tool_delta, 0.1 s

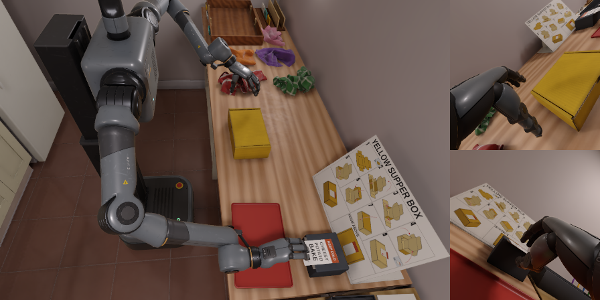R 282 842 272, 81 58 9, 57 -82 6, 34, tips 16 22 124, 26 72 125, 6 72 124, -15 72 121. L 135 769 970, 17 97 -16, -92 22 31, 96, tips 17 13 122, 29 -106 123, 6 -107 125, -18 -107 121. Base. Camera 1743, 5 78 62, 100 -6 0

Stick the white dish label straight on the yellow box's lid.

R500508511500500500500t500500500i500500500m500500500r500500500 L500500500t500500500i500501500m500500500r500501500 B500500500
